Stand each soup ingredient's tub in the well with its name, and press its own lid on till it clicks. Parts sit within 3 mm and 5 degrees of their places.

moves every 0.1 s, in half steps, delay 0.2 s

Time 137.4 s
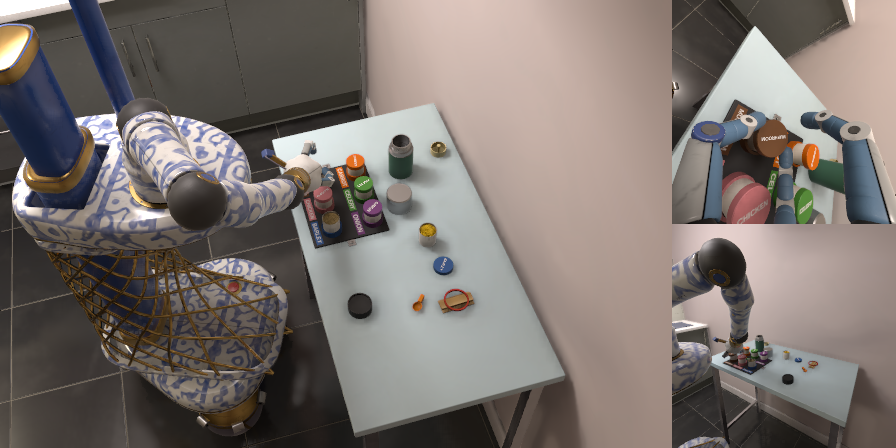C553 R462830545515558580589457514047t500468646i527515645m474518646e425735445

R500478500
hold
R500494500
hold
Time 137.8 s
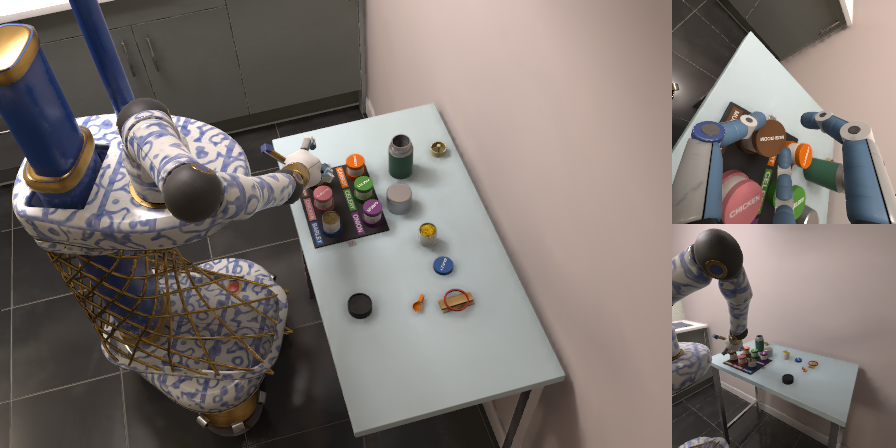C553 R462826545515558580589457514047t500468646i527515645m472517646e424731446

hold
R508500503497500506500
R513502508495500509500
R511510507495500507500
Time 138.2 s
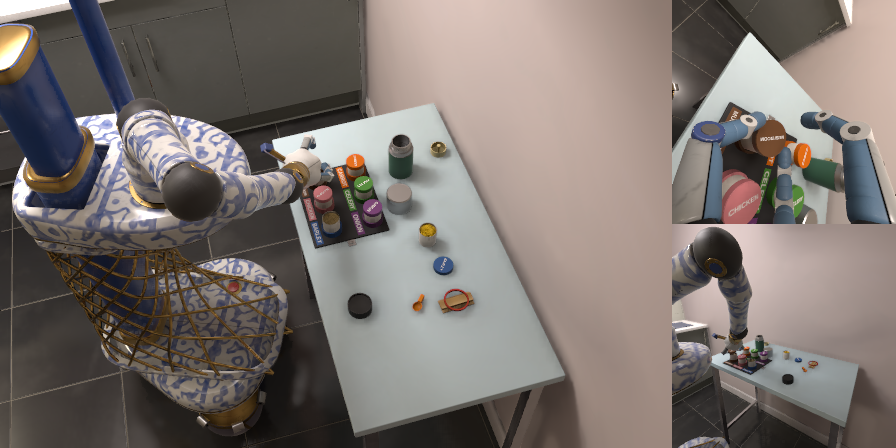C553 R462825546515558580589457514047t500468646i527515645m472517646e423730447

R504518502
R500520498
R500516500
R500512500
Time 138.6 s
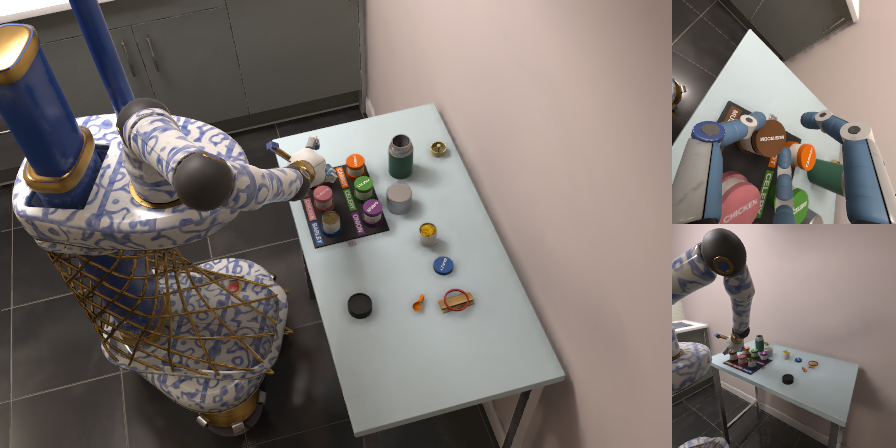C553 R464828546512561578591462515047t500468646i527515645m472517646e428729450

R500510500
R500508500
R500508500
hold
